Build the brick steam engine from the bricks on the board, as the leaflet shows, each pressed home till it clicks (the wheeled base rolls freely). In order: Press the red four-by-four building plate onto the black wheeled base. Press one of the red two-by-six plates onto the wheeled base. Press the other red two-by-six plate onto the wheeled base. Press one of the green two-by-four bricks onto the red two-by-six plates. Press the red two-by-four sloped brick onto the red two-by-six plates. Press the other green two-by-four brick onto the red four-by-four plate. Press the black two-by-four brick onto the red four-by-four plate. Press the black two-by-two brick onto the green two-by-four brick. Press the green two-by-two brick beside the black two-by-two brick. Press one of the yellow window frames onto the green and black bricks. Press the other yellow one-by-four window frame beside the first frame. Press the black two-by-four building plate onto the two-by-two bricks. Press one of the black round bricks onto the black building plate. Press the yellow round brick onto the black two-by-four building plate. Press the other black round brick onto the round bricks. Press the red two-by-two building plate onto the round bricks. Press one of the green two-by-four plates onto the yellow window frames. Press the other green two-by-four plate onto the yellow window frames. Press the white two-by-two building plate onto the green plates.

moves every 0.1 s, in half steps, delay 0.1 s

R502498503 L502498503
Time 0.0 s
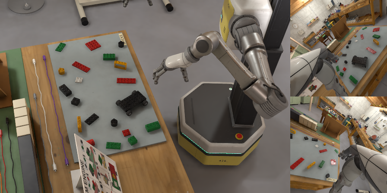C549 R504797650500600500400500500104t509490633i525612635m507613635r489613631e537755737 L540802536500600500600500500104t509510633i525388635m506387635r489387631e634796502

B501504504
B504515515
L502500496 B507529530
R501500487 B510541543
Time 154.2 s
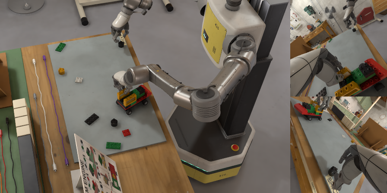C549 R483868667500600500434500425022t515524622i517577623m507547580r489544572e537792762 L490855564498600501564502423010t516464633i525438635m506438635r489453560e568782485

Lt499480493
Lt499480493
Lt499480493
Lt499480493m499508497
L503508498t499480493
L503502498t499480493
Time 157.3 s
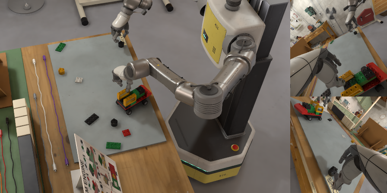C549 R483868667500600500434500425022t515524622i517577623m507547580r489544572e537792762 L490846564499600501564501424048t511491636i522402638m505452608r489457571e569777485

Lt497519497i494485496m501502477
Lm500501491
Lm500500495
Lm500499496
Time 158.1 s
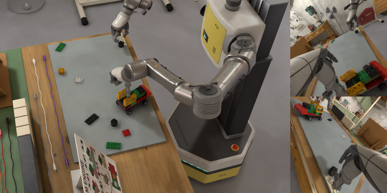C549 R483868667500600500434500425022t515524622i517577623m507547580r489544572e537792762 L486847561499600500565501424065t509505634i516395636m506453580r489457572e568777486

L411516436500486500500t502490500i500509500e465518520
L402520433500482500500t502491498i500510496e457528525
L402530433498482501500t502491494i500510492e455532529
L410546434498482501500t503491491i500510490
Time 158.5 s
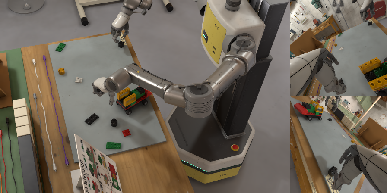C549 R483868667500600500434500425022t515524622i517577623m507547580r489544572e537792762 L466851548500600501573501432045t512492633i517409633m506453580r489457572e562781489

L433562448498486501500t502491490i500509492
L461572468498490501500t502491494i500504496
L483568485498494501500t501492497i500504498
L496552493t500500499i500504500
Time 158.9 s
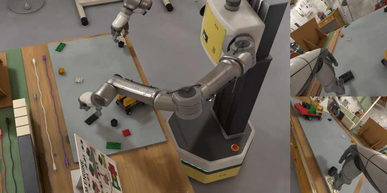C549 R482868667500600500434500425022t515524622i517577623m507547580r489544572e537792762 L454865538501600501579500438028t515480623i517419624m506453580r489457572e553790495

L502530499t500502500
L503512501t500501500e494506506
Lt500497500e496498505
Lt501496500
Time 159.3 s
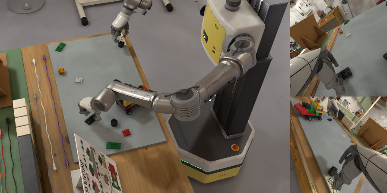C549 R483868667500600500434500425022t515524622i517577623m507547580r489544572e537792762 L453871538500600500579500439026t515480622i517423624m506453580r489457572e552795496

Lt500499500i500502499
L503504501t500499500i500502500
L502514499t501496500i501505500
L502518499t501495500
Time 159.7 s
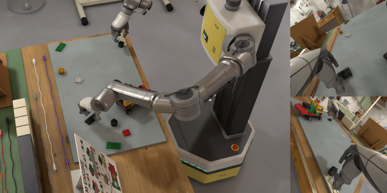C549 R483868667500600500434500425022t515524622i517577623m507547580r489544572e537792762 L453872538500600500579500439021t515476622i517425624m506453580r489457572e552795496

L502518499t501495500i501505500
L503514498t501495500i500505500
L503512498t501495500i500505500
L502508499t501495500i500505500
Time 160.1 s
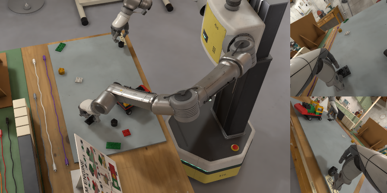C549 R483868667500600500434500425022t515524622i517577623m507547580r489544572e537792762 L453875538500600500579500439013t516470622i518430624m506453580r489457572e552797496

L503504501t501495500i501505500
L503502501t501495500i501505500
Lt501495500i501505500
Lt500499500i500502499
Lt500496498i500505497m500500499r500500499
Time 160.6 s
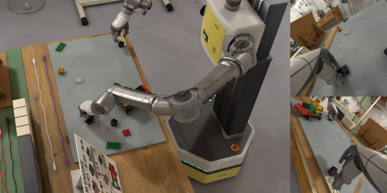C549 R483868667500600500434500425022t515524622i517577623m507547580r489544572e537792762 L453877538500600500579500439006t517465623i519435625m507453580r489457572e551798497

Lt501493497i501507496m500500496r500500497
Lt501492497i502508496
Lt501491498m500500497r500500497
L503486498t501491497m500500497r500500497
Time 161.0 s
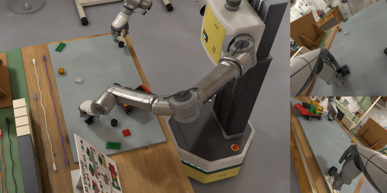C549 R483868667500600500434500425022t515524622i517577623m507547580r489544572e537792762 L453877538500600500579500439006t517466622i519435624m507453576r489457569e551798497

L503464498t500493498i500507497m500500497r500500497
L503432501t501494498i500506498m500500497r500500497e503462498
L503400501500504500500m500500497r500499497e503450498
L515384509500506500500i501506497m500500497r500499497e512444492
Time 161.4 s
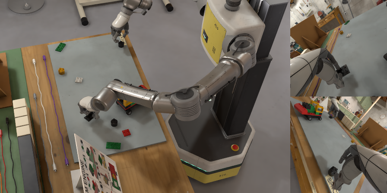C549 R483868667500600500434500425022t515524622i517577623m507547580r489544572e537792762 L453867538500600500579500438006t517466622i518435624m507453573r489457565e552794496

L540384522500508500500t500493498i501507497m500500497r500499497e525440484
L572410537500510500500t501492497m500499497r500499498e539444475
L599450553500510500500t501491497i502508496r500499498e551454469
L615482564502510499500t501492497m500499499r500499499e550470470
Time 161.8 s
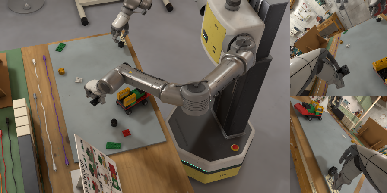C549 R483868667500600500434500425022t515524622i517577623m507547580r489544572e537792762 L463846544499600499575500434006t517466622i518435624m507452569r489455561e559780491

L622498567501510497500t501492497r500498499e546482472
L622500567501510497500e543490475
L620502568502510496500e536494479
L611508562503508498500e530502483
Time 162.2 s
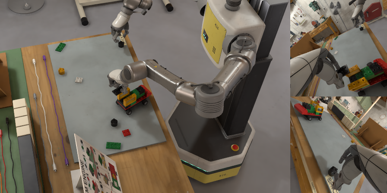C549 R483868667500600500434500425022t515524622i517577623m507547580r489544572e537792762 L491845560499600499570500428006t517466622i519435624m507452568r489453560e572775484

L593518552502506499500
L567528538501504497500
L536534519
L514528507502502499500
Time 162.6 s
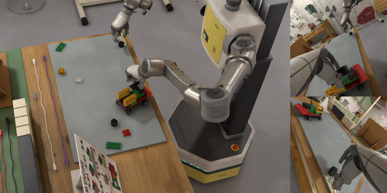C549 R483868667500600500434500425022t515524622i517577623m507547580r489544572e537792762 L505849568500600499568500426006t517466622i519435624m507452568r489453560e575777482

L507514503502502499500
hold
hold
R503498501
R503504501t500503500i500497500 L502500499501498502500
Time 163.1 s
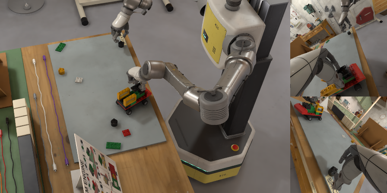C549 R483868667500600500434500425022t515524622i517577623m507547580r489544572e537792762 L506852568500600500567500426006t517466622i519435624m507452568r489453560e575780482

R502516499t501505500i500496500 L503506498504498502500
R502522499t501505500i500496500 L504510500504498502500
R502520499t501505500i501496500 L503514501501498502500
R502516499t501504500i501496500 L500516500
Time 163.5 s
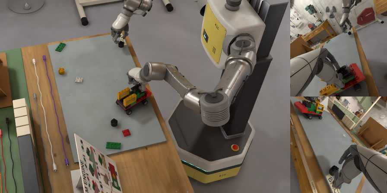C549 R483871667500600500434500425015t516529622i517573623m507547580r489544572e536795762 L506854568499600501568502427006t517466622i519435624m507452568r489453560e575783481

R503512501t501504500i501496500 L499512498
R503508501t501504500i500496500 L501506497
Rt501504500i500496500 L503504498
R502500499t501504500i500496500
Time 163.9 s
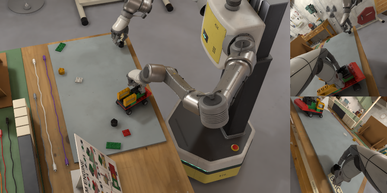C549 R483874667500600500434500425008t517534622i518568623m507547580r489544572e536797762 L506856568499600501568502427006t517466622i519435624m507452568r489453560e575784481

R502500499t500504500i500496500 L503502501
Rt500501500i500499500 L500502500
Rt500504499i500497499m500500499r500500499
Rt501507497i501494497m500500497r500500497
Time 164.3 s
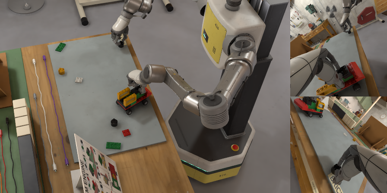C549 R483874667500600500434500425005t517535623i518567624m507547580r489544572e536797762 L506857568499600501568502427007t517466622i519435624m507452568r489453560e575785481

Rt500508497i501493497m500500496
Rt500508497r500500497
Rm500500497r500500497 L503506501
Rm500500497r500500497 L503512501
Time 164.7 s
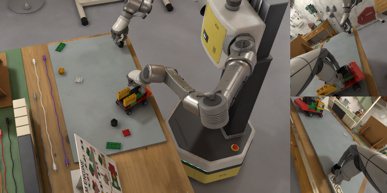C549 R483874667500600500434500425005t517535622i518566623m507547576r489544568e536797762 L506857568499600501568502427007t517466622i519435624m507452568r489453560e575785481

Rt501507498i501494498m500500497r500500497 L502518499
Rt500505499i500496499m500500497r500501497 L502524499i500506498
Rt500504499i500497499m500500497 L503530498t501490498i501507498
Rm500501498 L502532496
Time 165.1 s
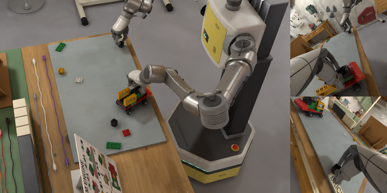C549 R483874667500600500434500425005t517536622i518566624m507547572r489544564e536797762 L506857569498600502568502427008t517468621i519436622m507452568r489453560e575786481

Rm500501500 L501532494
hold
L502528496
Rm500500501 L502518496
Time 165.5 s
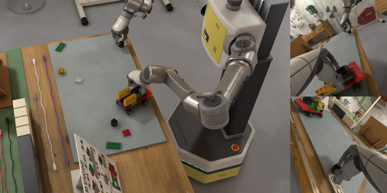C549 R483874667500600500434500425005t517536623i518566624m507548571r489545563e536797762 L506858569498600502568503427008t517468620i519436621m507452568r489453560e574786481

Rt500505498i501495498 L502510496
Rt500506498m500500499r500501499 L502504496
Rt501507498i501494498m500500497r500501498 L503502498
Rt501508498
